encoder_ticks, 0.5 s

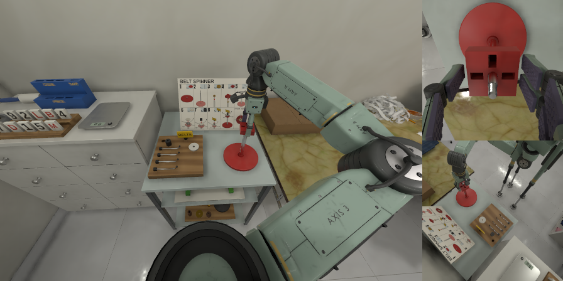R joints 72 104 -76 98 -74 102 -51, 687 -180 205, 0 0 -100, 98 -17 0, 70. Torso joints 574. Base. Head -3 45. Camera 237 -4 586, 70 -4 -71, -5 -100 0
2871,3231,1186,3162,1208,3206,1467,70,574,0,0,2048,2015,2564

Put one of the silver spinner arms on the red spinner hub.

2857,3275,1225,3111,1248,3251,1456,70,574,0,0,2048,2016,2565
